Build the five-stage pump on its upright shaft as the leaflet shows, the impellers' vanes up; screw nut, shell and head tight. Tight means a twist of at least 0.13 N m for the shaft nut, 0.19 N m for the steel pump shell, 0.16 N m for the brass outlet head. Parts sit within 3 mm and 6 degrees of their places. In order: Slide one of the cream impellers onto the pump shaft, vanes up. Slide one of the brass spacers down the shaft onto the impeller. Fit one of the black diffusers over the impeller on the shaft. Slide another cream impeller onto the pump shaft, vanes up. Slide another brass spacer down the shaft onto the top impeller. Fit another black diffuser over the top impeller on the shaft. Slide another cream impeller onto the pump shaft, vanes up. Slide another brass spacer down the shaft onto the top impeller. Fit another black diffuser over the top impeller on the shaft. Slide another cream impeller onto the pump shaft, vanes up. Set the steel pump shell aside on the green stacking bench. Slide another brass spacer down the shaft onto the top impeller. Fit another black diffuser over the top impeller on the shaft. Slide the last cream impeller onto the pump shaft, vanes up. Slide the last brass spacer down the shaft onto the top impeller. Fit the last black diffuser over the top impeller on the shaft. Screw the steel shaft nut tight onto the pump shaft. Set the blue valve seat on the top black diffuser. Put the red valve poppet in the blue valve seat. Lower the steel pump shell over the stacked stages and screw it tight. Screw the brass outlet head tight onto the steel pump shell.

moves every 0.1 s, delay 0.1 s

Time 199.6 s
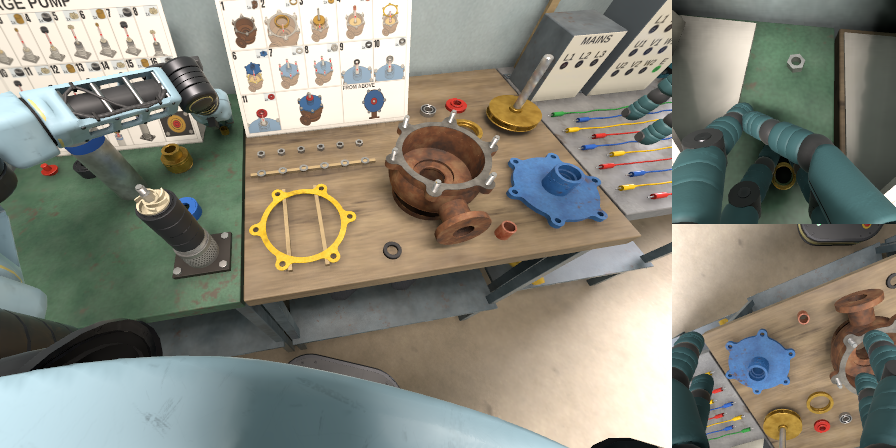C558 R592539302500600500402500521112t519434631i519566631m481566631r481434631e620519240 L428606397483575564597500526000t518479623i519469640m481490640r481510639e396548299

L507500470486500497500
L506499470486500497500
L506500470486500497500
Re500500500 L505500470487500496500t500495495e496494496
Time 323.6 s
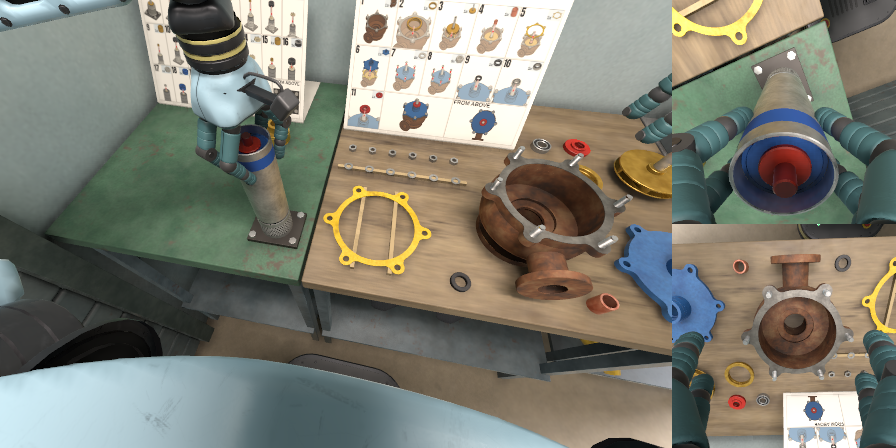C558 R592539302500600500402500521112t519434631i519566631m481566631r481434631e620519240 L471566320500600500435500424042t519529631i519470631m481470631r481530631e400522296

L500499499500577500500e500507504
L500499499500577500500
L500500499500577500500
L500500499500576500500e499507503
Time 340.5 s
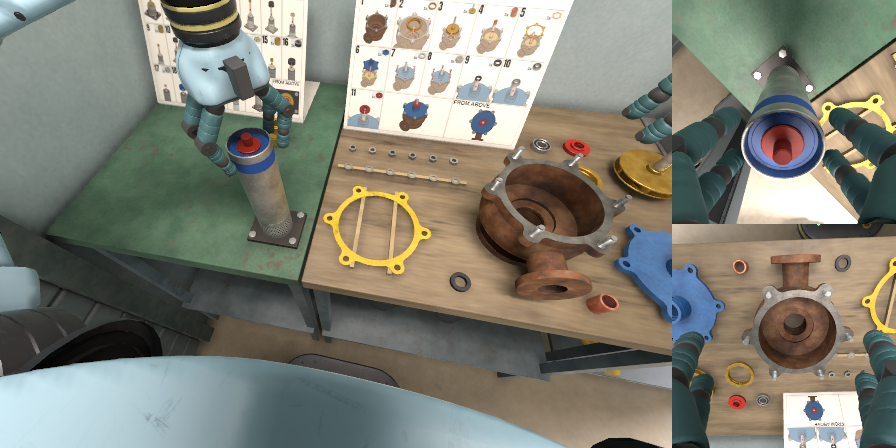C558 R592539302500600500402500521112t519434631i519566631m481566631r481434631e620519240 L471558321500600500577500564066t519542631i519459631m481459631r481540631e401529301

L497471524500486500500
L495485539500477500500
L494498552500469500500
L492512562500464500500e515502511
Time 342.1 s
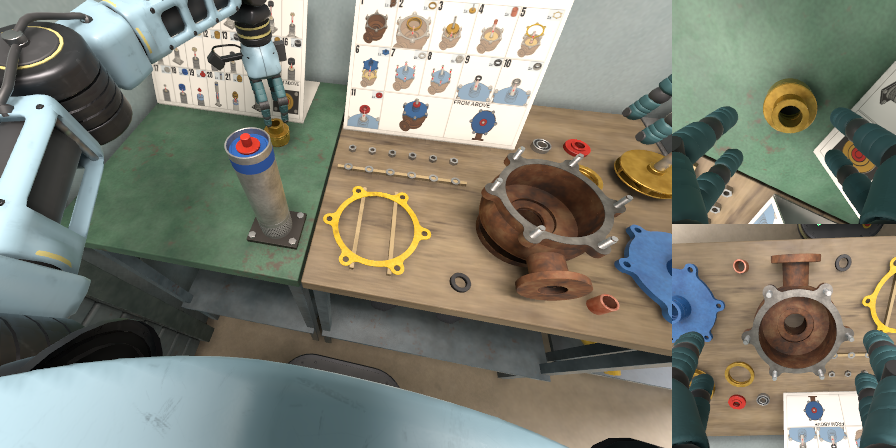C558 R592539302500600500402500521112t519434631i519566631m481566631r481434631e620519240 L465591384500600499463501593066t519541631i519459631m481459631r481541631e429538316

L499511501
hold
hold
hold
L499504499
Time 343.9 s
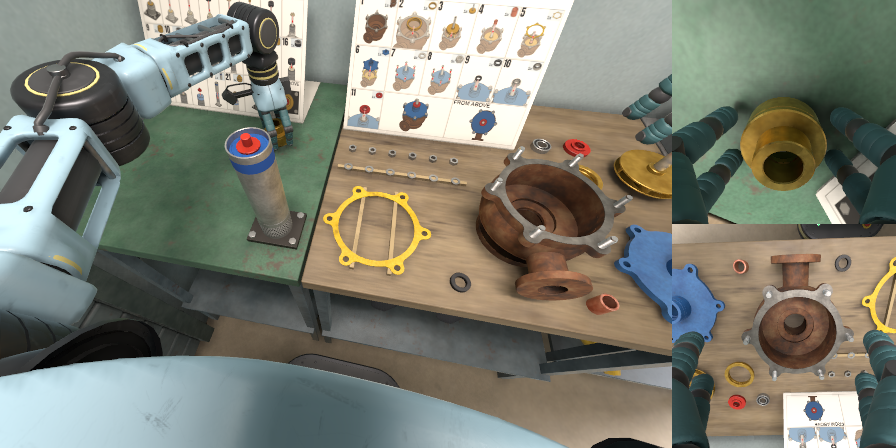C558 R592539302500600500402500521112t519434631i519566631m481566631r481434631e620519240 L464608385500600500461500592066t519541631i519459631m481459631r481541631e430547316

Lt500488500m500512500
Lt500488500i500512500m500512500r500488500
Lt500495501i500512500m500512500r500488500
Lt500498499i500504499m500504499r500496499
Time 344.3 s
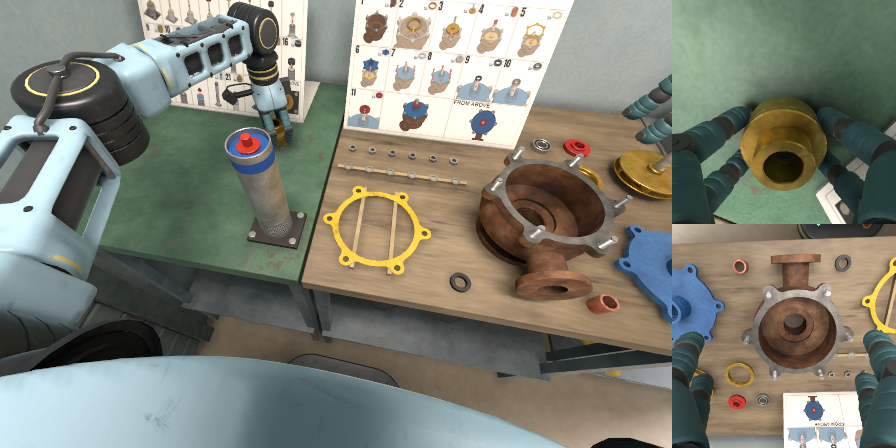C558 R592539302500600500402500521112t519434631i519566631m481566631r481434631e620519240 L464608385500600500461500592046t519531631i519468631m481469631r481531631e430547316

Lt500493498i500511497m500512497r500489497
Lt500487496i500519494m500519494r500482494
Lt500486497i500521494m500521494r500479494
hold
hold
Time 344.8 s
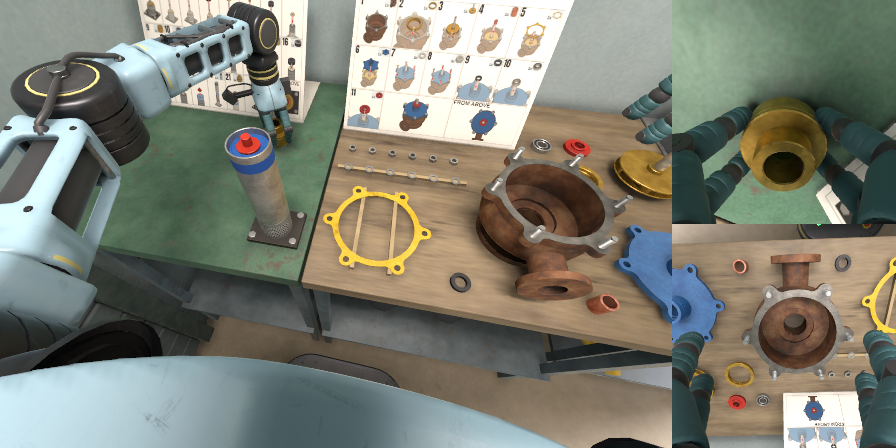C558 R592539302500600500402500521112t519434631i519566631m481566631r481434631e620519240 L464608385500600500461500592043t519529631i519470631m481470631r481529631e430547316

L499488497500497500500
L500477495500493500500
L501466490500483500500
L501458483500473500500e486478495
L502456478500463500500
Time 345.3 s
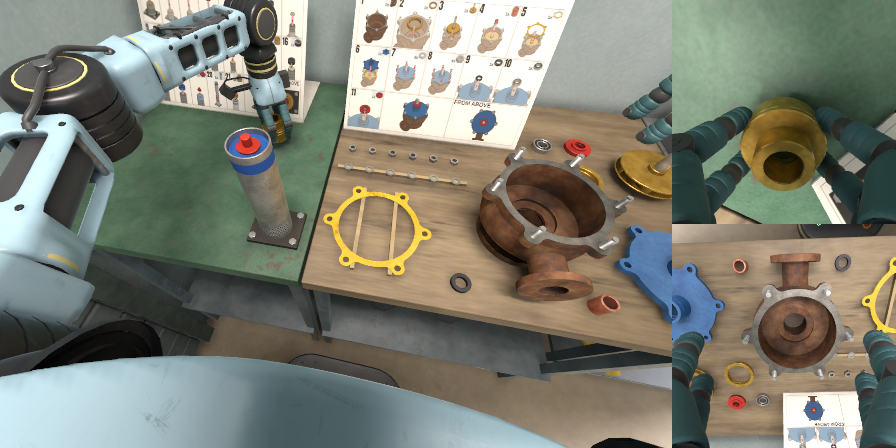C558 R592539302500600500402500521112t519434631i519566631m481566631r481434631e620519239 L465603384500600500454500589043t519529631i519470631m481470631r481529631e428544316

L502456474500456500500
L502459473500452500500
L503461472499451500500
L503463472499450499500e486484492
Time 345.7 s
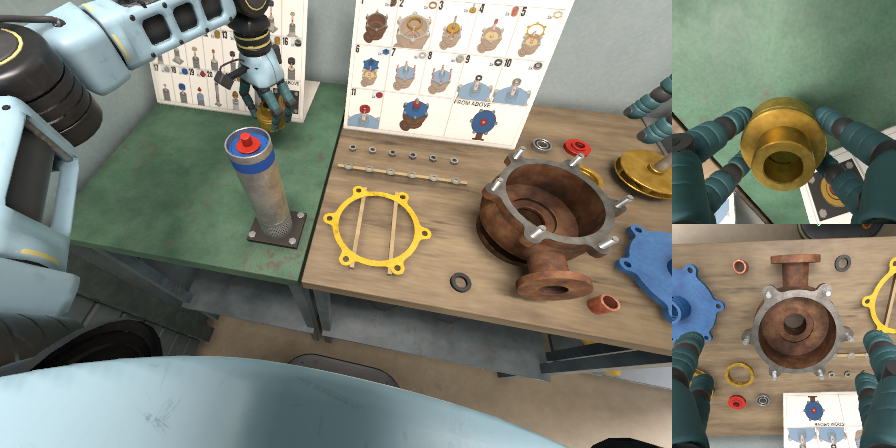C558 R592539302500600500402500521112t519434631i519566631m481566631r481434631e620519240 L465589377500600501419499559043t519529631i519470631m481470631r481529631e421537313

L503464471499450499500e487482491
L502465472499450500500
L502466471499451500500
L503467472499451500500
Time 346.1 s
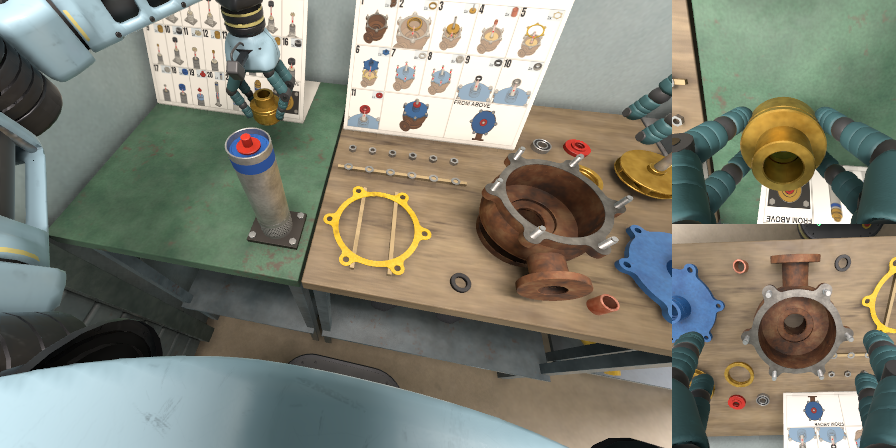C558 R592539302500600500402500521112t519434631i519566631m481566631r481434631e620519240 L466578368500600501400500505043t519529631i519470631m481470631r481529631e416532310

L503468472499451500500
L503469472499450500500e492487491
L503470472500450499500e493485491
L502470472500450500500e493484490
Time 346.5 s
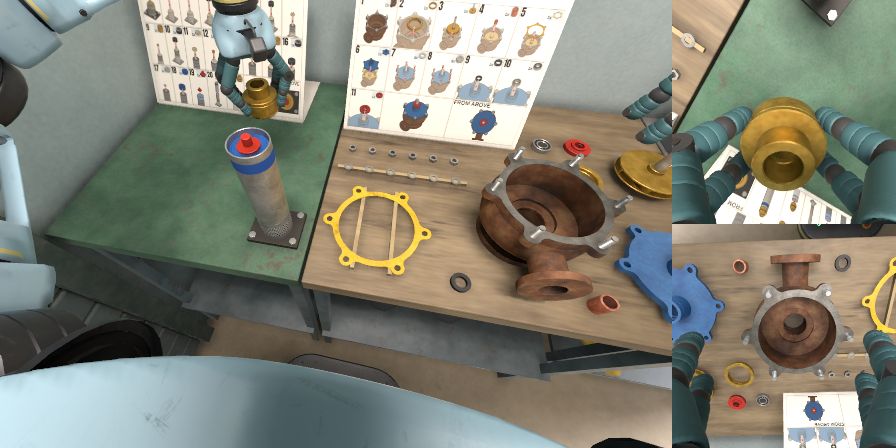C558 R592539302500600500402500521112t519434631i519566631m481566631r481434631e620519240 L467568359500600500413500451043t519529631i519470631m481470631r481529631e412528307

L502471472500451500500
L503472472499451500500
L503473472499450499500
L503474472499450499500
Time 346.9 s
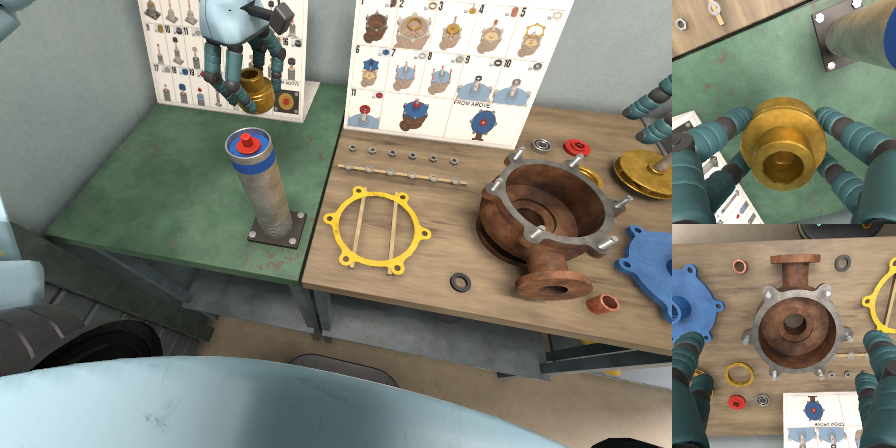C558 R592539302500600500402500521112t519434631i519566631m481566631r481434631e620519240 L468559350500600501454500411043t519529631i519470631m481470631r481529631e409523304

L502474472500450500500e496486490
L502475472500451500500e497484490
L503476472500451500500e497484489
L503478472499451500500e497486490
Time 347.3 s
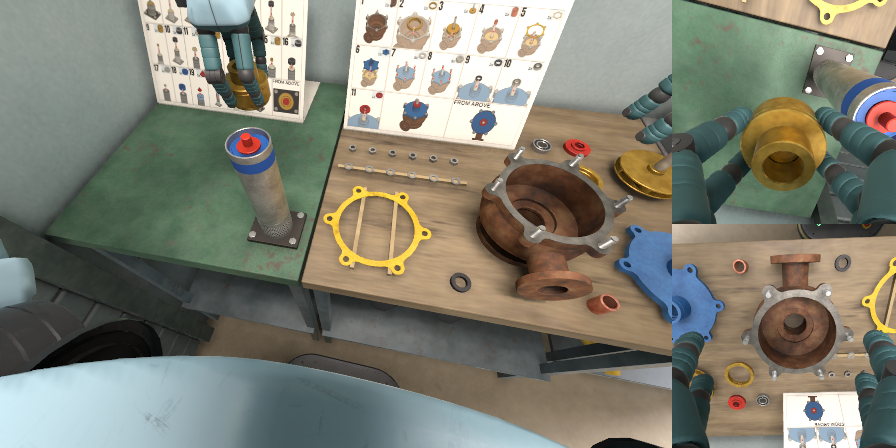C558 R592539302500600500402500521112t519434631i519566631m481566631r481434631e620519240 L469551341500600501509501400043t519529631i519470631m481470631r481529631e408519301

L503480472499450500500e498487490
L502482472499450500500e497487489
L502484472500451500500e497488489
L502487473500452500500e496489489
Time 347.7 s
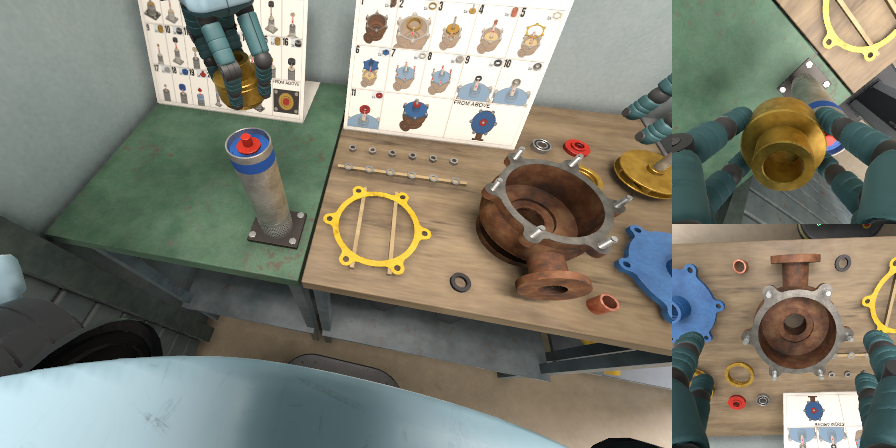C558 R592539302500600500402500521112t519434631i519566631m481566631r481434631e620519240 L470545332500600500562500422043t519529631i519470631m481470631r481529631e406514297

L503491474500454500500e496490489
L502497477500459500500e496493491
L502503481499466500500e495496493
L501510486499476500500e495500495
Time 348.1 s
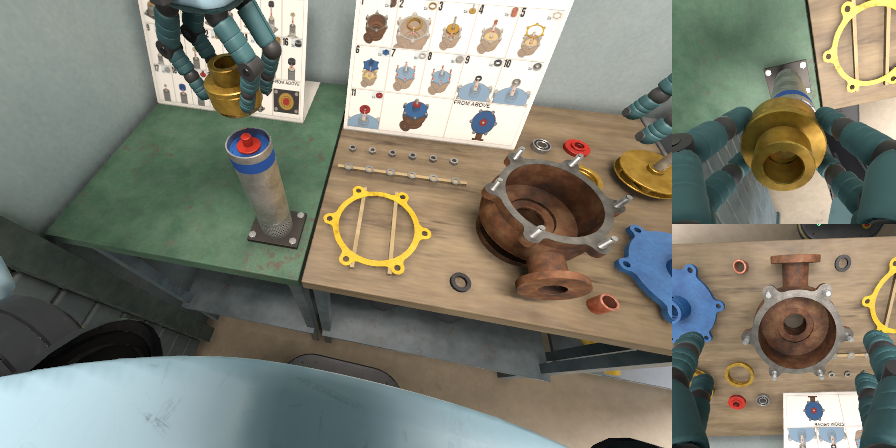C558 R592539302500600500402500521112t519434631i519566631m481566631r481434631e620519240 L471542324500600501593500464043t519529631i519470631m481470631r481529631e405511293

L501514490499484500500e495502497
L500511494500492500500
L500505497
hold
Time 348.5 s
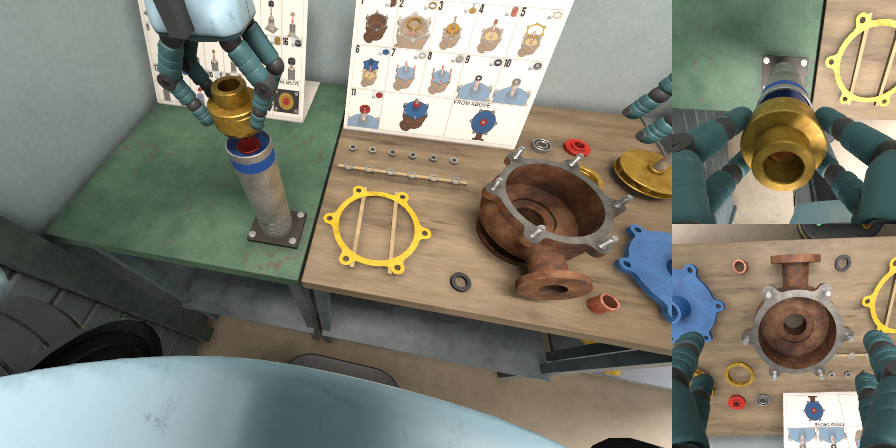C558 R592539302500600500402500521112t519434631i519566631m481566631r481434631e620519240 L471546320500600500599500487043t519529631i519470631m481470631r481529631e403511292

hold
hold
L500499499
L500501498
L500505498
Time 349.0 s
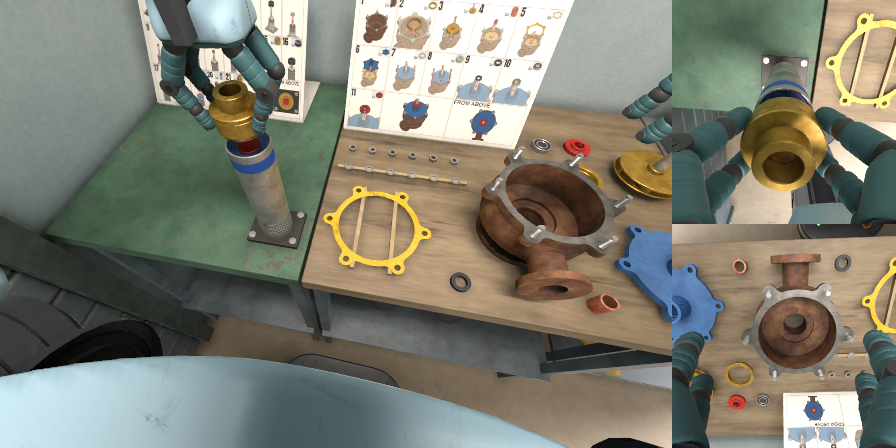C558 R592539302500600500402500521112t519434631i519566631m481566631r481434631e620519240 L471547320500600500599500487043t519529631i519470631m481470631r481529631e403511292

L499508498
L499510499
L499510499
L499508499
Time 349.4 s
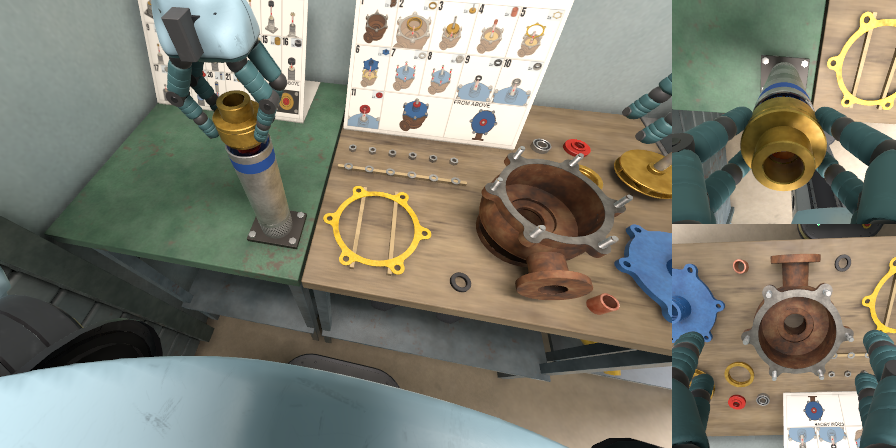C558 R592539302500600500402500521112t519434631i519566631m481566631r481434631e620519240 L471550320500600500599500487043t519529631i519470631m481470631r481529631e402512292

L500505498
L500502498
hold
hold
L499499499500504500500
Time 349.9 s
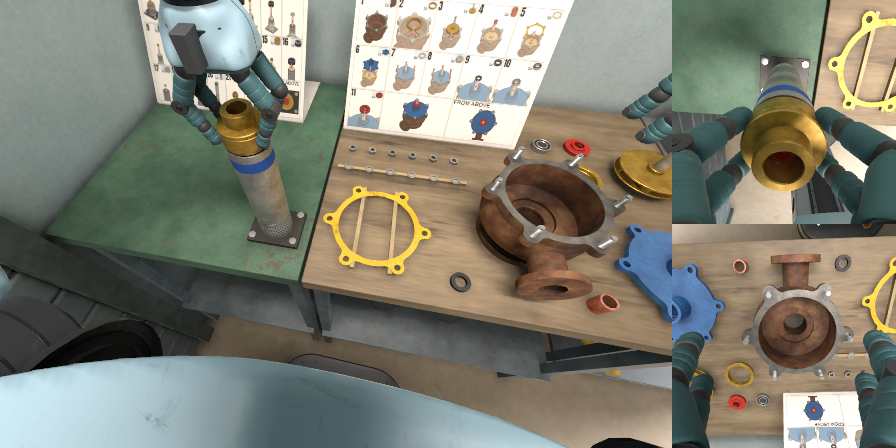C558 R592539302500600500402500521112t519434631i519566631m481566631r481434631e620519240 L471553320500600500599500487043t519529631i519470631m481470631r481529631e402513292

L499499499500509500500
L499500499500518500500
L499500499500528500500
L499500499500540500500
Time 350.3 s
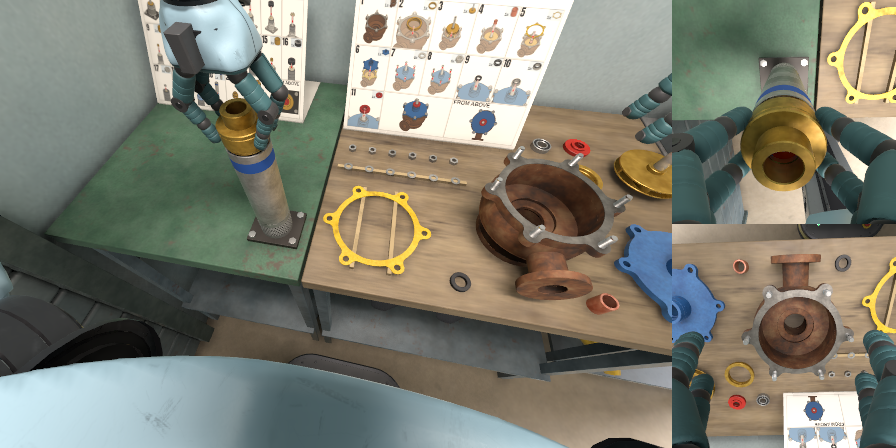C558 R592539302500600500402500521112t519434631i519566631m481566631r481434631e620519240 L471553320500600500597500475043t519529631i519470631m481470631r481529631e402514293

L499500499500551500500e500506504
L499500499500560500500
L499500499500567499500i501520495m501520494r501480495
L499500499500570499500i501520495m501520494r501480495e500508506
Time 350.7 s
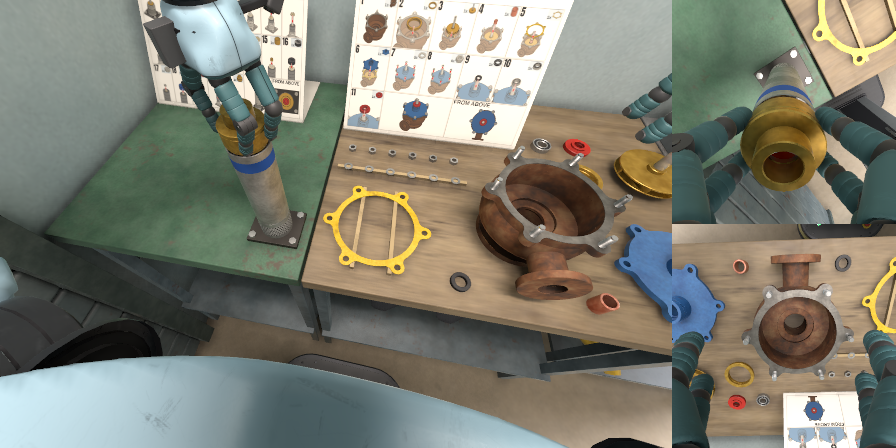C558 R592539302500600500402500521112t519434631i519566631m481566631r481434631e620519240 L471552320500600500573500431043t519529631i519470631m481470631r481529631e402516294

L499500499500572500500i501520495m501520494r501481495
L499500499500572500500i501520494m501520494r501480494
L499500499500572500500i501520494m501520494r501480494e502508506
L499499499500572500500i501520494m501520494r501480494
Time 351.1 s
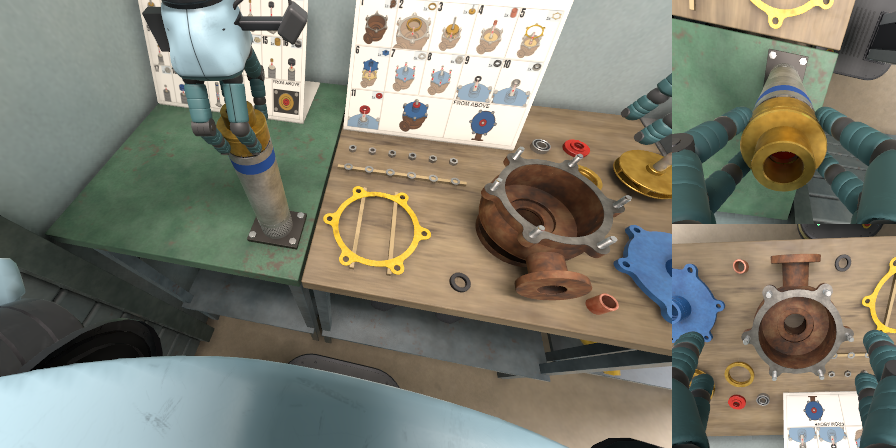C558 R592539302500600500402500521112t519434631i519566631m481566631r481434631e620519240 L471553320500600500489500401043t519529631i519470631m481470631r481529631e401519296

L499499499500572500500i501520495m501520495r501481495
L499499499500572500500i501520495m501520495r501481495e501508505
L499499499500572500500i501520495m501520494r501481495
L500499499500572500500i501520495m501520494r501481495
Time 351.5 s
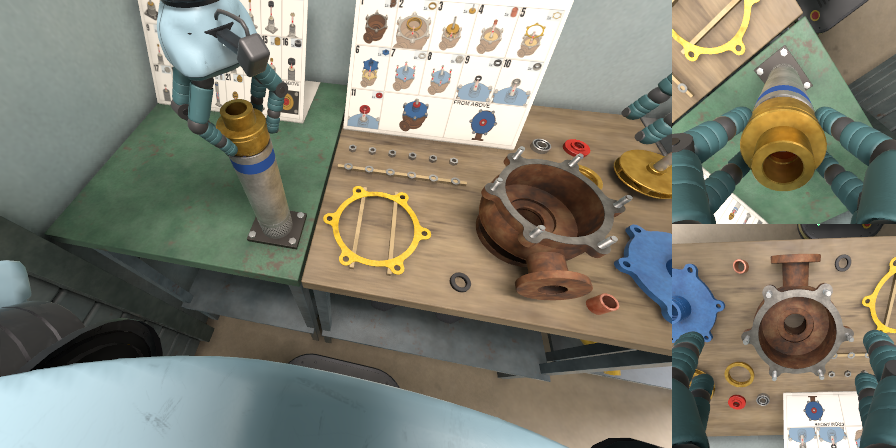C558 R592539302500600500402500521112t519434631i519566631m481566631r481434631e620519240 L471553320500600500419500442043t519529631i519470631m481470631r481529631e402522298

L500499499500572500500i502520495m501521494r502481495e501508505
L500499499500572500500i502520495m502520495r502481495
L500499499500572500500i502520495m502520495r502481495
L500499499500572500500i502520495m502520494r502481495e500503502
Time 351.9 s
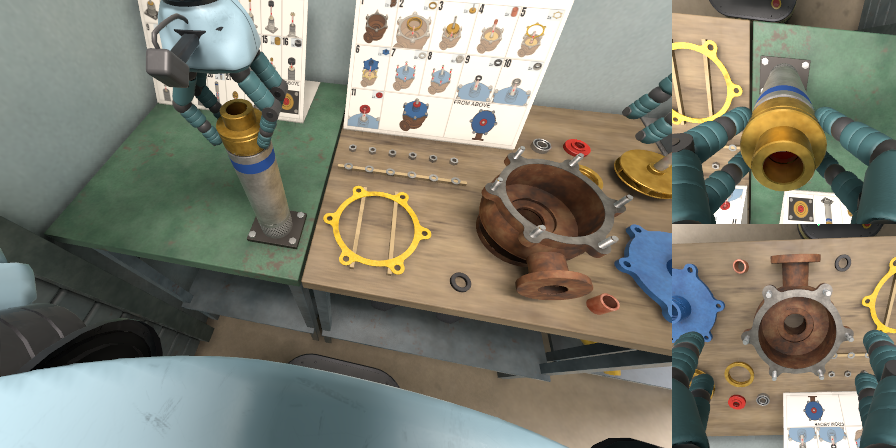C558 R592539302500600500402500521112t519434631i519566631m481566631r481434631e620519240 L471553320500600500402500521043t519529631i519470631m481470631r481529631e402524300

L500499499500572500500i502520495m502520494r502481495e500499500
L500499499500572500500i502520495m502521494r502481495
L500499499500572500500i502520495m502520495r502481495e500499500
L500499499500572500500i502520495m502520495r502481495e500499500
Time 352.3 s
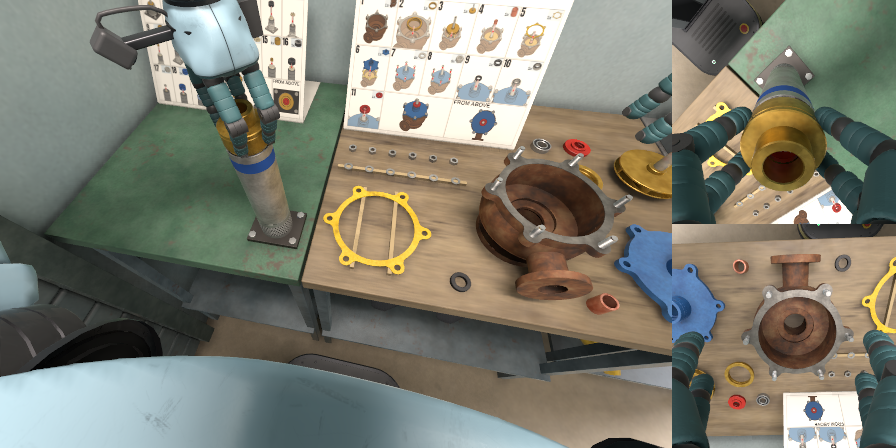C558 R592539302500600500402500521112t519434631i519566631m481566631r481434631e620519240 L471553320500600500450500587043t519529631i519470631m481470631r481529631e403525301

L500499498500572499500t499488497i502520495m502520494r502481495
L500499498500572499500i502521495m502521494r502481495e500500500
L500499498500571500500i502520495m502520494r502481495e499499499
L500499498501566500500i502520495m502521494r502481495
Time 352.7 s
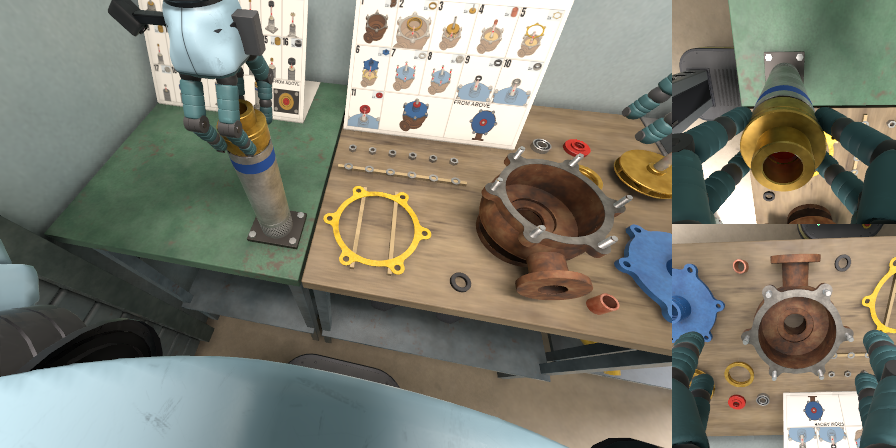C558 R592539302500600500402500521112t519434631i519566631m481566631r481434631e620519240 L471553320500600500531500595043t519529631i519470631m481470631r481529631e403526301

L500499498500558500500i502520495m502521494r502481495
L499499498500544500500i502520495m502520494r502481495e500504502
L499499499500531500500i502520495m502520495r502481495
L499499499500518500500i502520495m502520495r502481495
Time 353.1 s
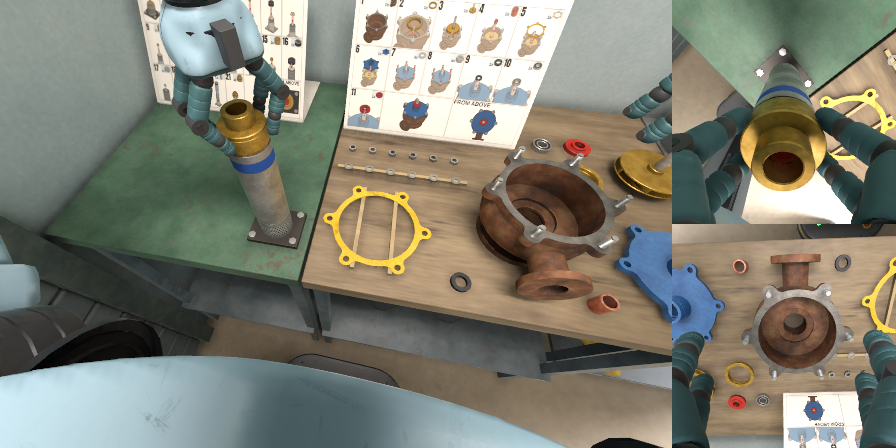C558 R592539302500600500402500521112t519434631i519566631m481566631r481434631e620519240 L471553320500600500581500558043t519529631i519470631m481470631r481529631e403526301

Li502520495m502520494r502481495
L499499499500503500500i502520495m502520494r502481495
Li502520495m502520494r502481495
Li502520495m502520494r502481495
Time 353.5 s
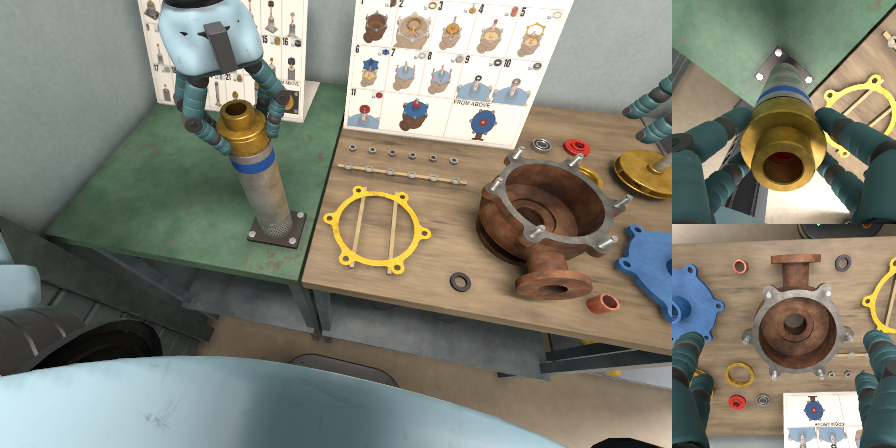C558 R592539302500600500402500521112t519434631i519566631m481566631r481434631e620519240 L471553320500600500588500548043t519529631i519470631m481470631r481529631e403526301

Li502520495m502520494r502481495
L499501499500499500500t500494499i501510498m501511498r501490498
L499501499500498500500t500499500i500499500m500499500r500499500
L499500499500495500500t500502500i500498500m500498500r500502500
L499500499500491500500t500504500i500496500m500496500r500504500
L499500499500481500500t500506500i500494500m500494500r500507500
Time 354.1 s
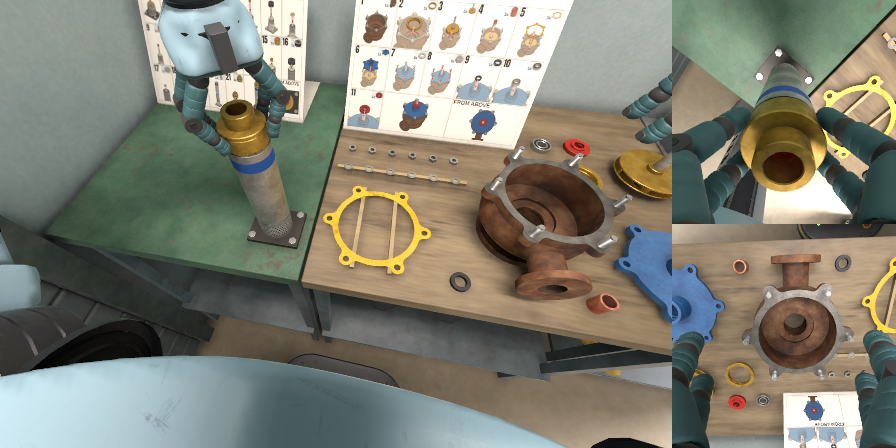C558 R592539302500600500402500521112t519434631i519566631m481566631r481434631e620519240 L471553320500600500586500550046t519531631i519468631m481468631r481531631e403527301

L499500499500467500500t500507500i500494500m500494500r500507500
L500499499500452500500t500504500i500496500m500496500r500505500e498493496
L500499499500441500500i500499500r500502500
L500499499500435500500
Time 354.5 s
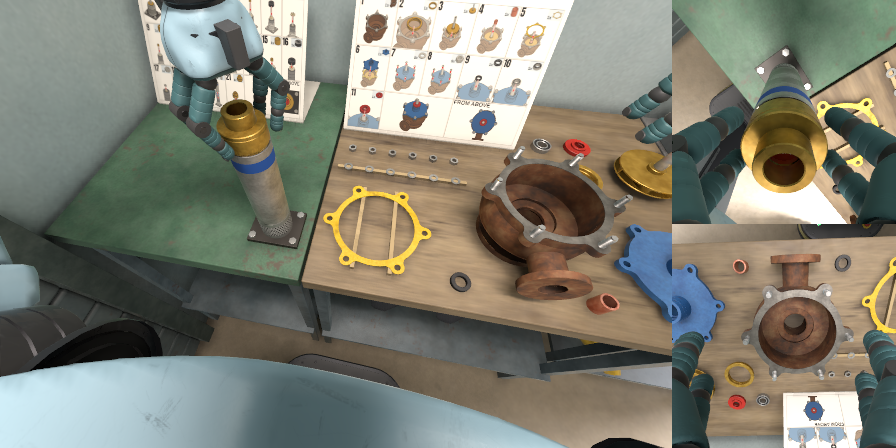C558 R592539302500600500402500521112t519434631i519566631m481566631r481434631e620519240 L471553320500600500566500575058t519537631i519463631m481463631r481537631e403526301

L499499499500432500500e498492495
L499499499500431500500
L499499499500430500500
L499499499500430500500e499491495
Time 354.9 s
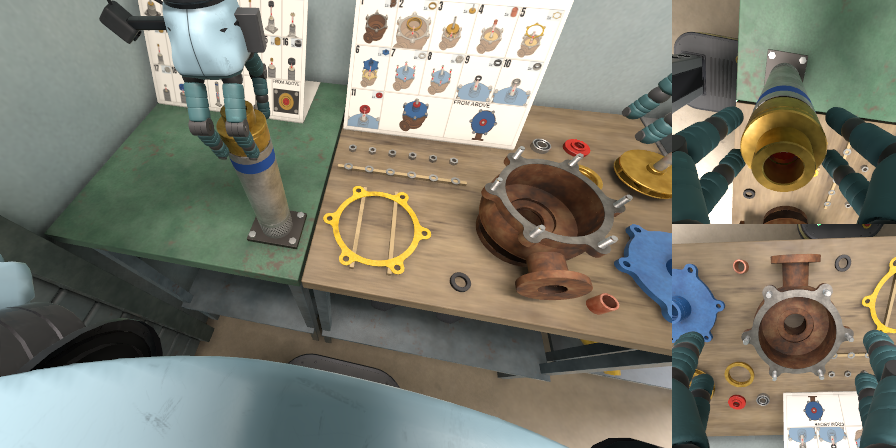C558 R592539302500600500402500521112t519434631i519566631m481566631r481434631e620519240 L471553320500600500505500600059t519538631i519463631m481463631r481538631e402523299

L500499499500430500500
L499499499500430500500
L499499499500430500500e500491494
L499499499500431500500
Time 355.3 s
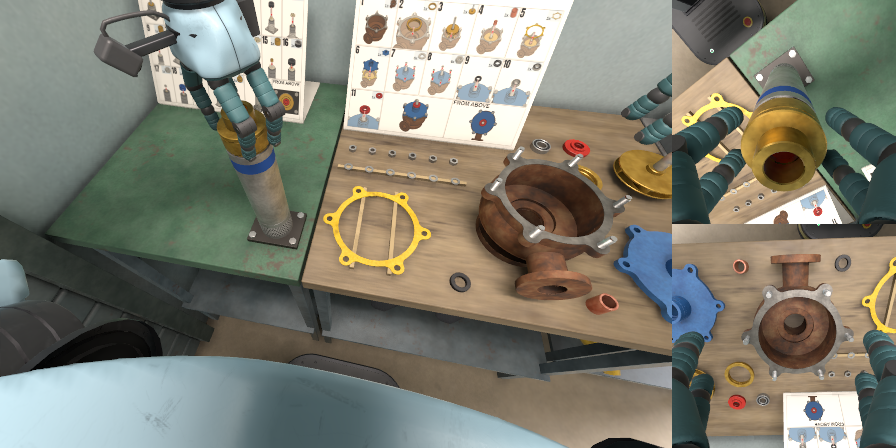C558 R592539302500600500402500521112t519434631i519566631m481566631r481434631e620519240 L471553320500600500424500565058t519538631i519463631m481463631r481538631e402521297

L500499499500431500500
L500499499500431500500e500491495
L500500499500430500500
L499500499500430500500e500489493
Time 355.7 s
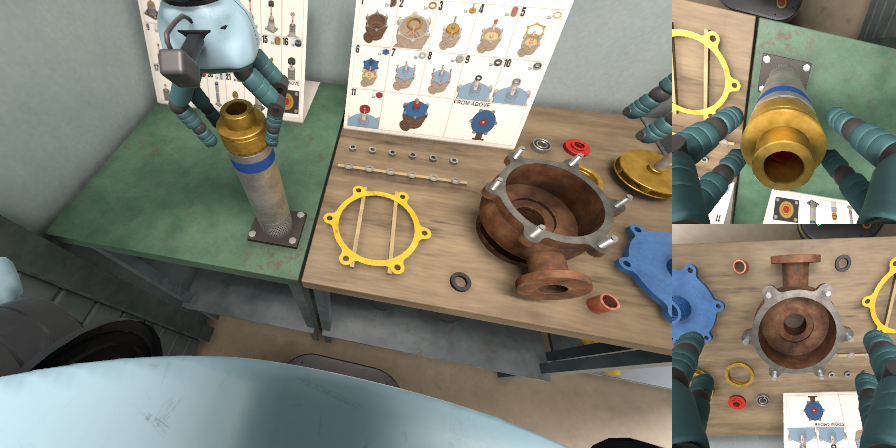C558 R592539302500600500402500521112t519434631i519566631m481566631r481434631e620519240 L471553320500600500401500490058t519538631i519463631m481463631r481538631e402518296

L499500499500430500500
L499499499500430500500
L499499499500430500500e501491494
L499499499500434500500
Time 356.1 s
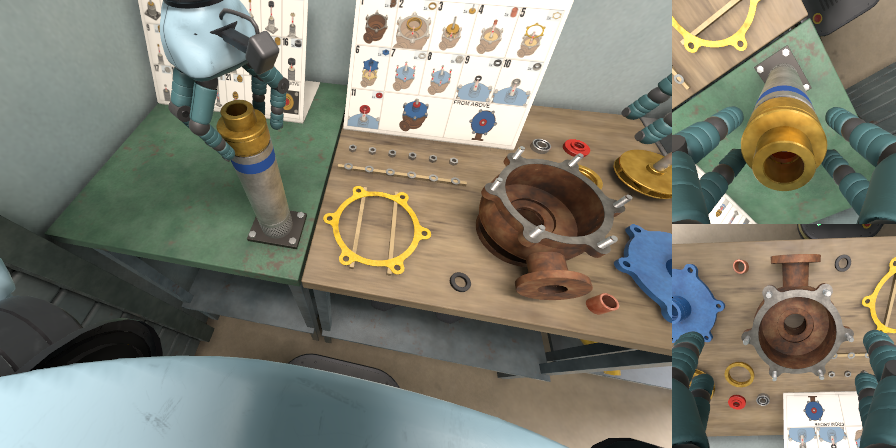C558 R592539302500600500402500521112t519434631i519566631m481566631r481434631e620519240 L471553320500600500431500427058t519538631i519463631m481463631r481538631e402514294

L500500499500440500500
L500500499501450500500e501492494
L500499499501462500500
L499499498500475500500
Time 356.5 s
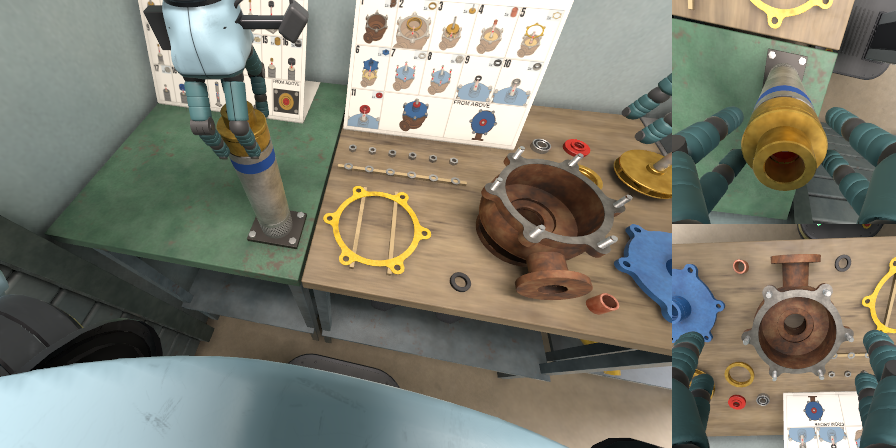C558 R592539302500600500402500521112t519434631i519566631m481566631r481434631e620519240 L471553320500600500499500400058t519538631i519463631m481463631r481538631e402512292

hold
L499500499500495500500
hold
hold
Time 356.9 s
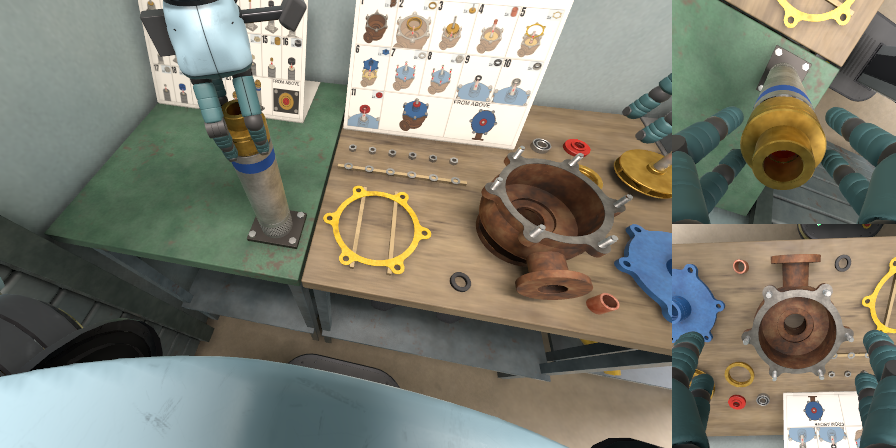C558 R592539302500600500402500521112t519434631i519566631m481566631r481434631e620519240 L471553320500600500528500404058t519538631i519463631m481463631r481538631e402510291

hold
L500499499500502500500t500494500i500506500m500506500r500494500
L500499499500503500500t500488500i500512500m500512500r500488500
L499499499500504500500t500488500i500512500m500512500r500488500
L499500499500505500500t500488500i500512500m500512500r500488500
